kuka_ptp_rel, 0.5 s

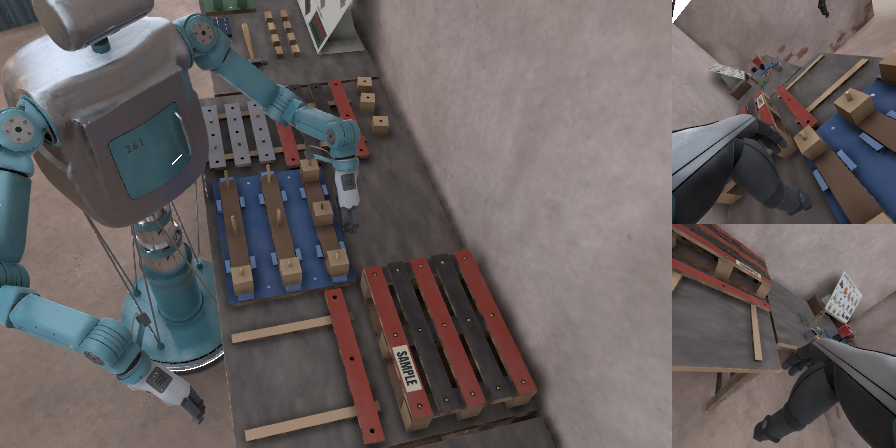R joints 47 48 -40 79 56 -59 6, 581 -361 146, 0 0 -100, 98 20 0, 82, tips 15 -2 125, 21 95 126, 4 95 126. L joints 35 29 -18 91 48 -78 -18, 540 240 148, 0 0 -100, -81 59 0, 71, tips 15 -4 124, 21 -89 125, 4 -89 126. Torso joints 417. Base. Camera 1039 -515 1245, -36 52 -78, 79 62 5

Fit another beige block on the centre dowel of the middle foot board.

R: PTP_REL {A1 0.09, A2 -0.14, A3 0.03, A4 -0.75, A5 0.35, A6 0.24, A7 -0.62}
R: GRIP(82.3)
L: PTP_REL {A1 0.28, A2 -0.26, A3 -0.27, A4 -0.23, A5 -0.29, A6 -0.06, A7 0.13}
L: GRIP(70.9)
SET_base({forward -111.7, left 83.6, turn_left 3.95})
